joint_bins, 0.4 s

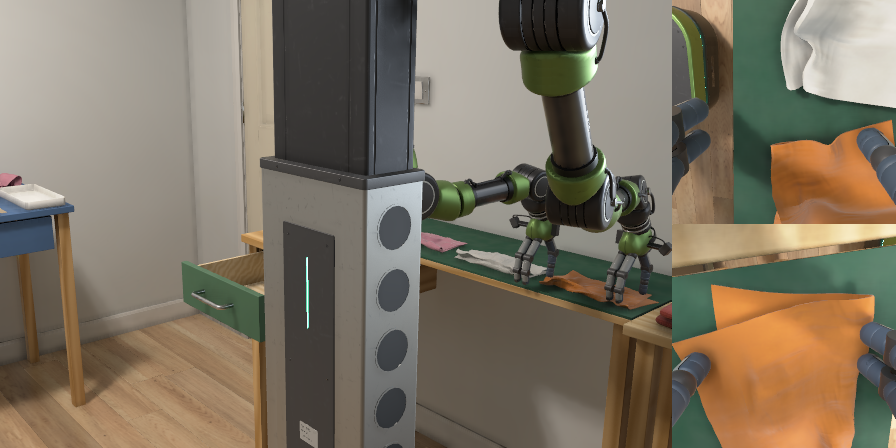R joints -16 30 59 -13 -55 -158, 672 -73 801, -9 0 -100, -100 4 9, 100, tips 0 -59 145, 12 58 147, -12 58 147. L joints -10 18 77 -7 -61 -167, 619 134 803, -10 1 -100, 100 1 -10, 100, tips 0 59 146, 12 -58 147, -12 -58 147. Torso joints 644. Base. Camera -820 -828 1337, 63 74 -24, 76 -64 0

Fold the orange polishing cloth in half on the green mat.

128 129 125 128 130 128 203 128 128 128 128 128 128 128 128 128 128 128 127 128 129 128 203 128 128 127 128 128 128 128 128 128 128 128 128 128
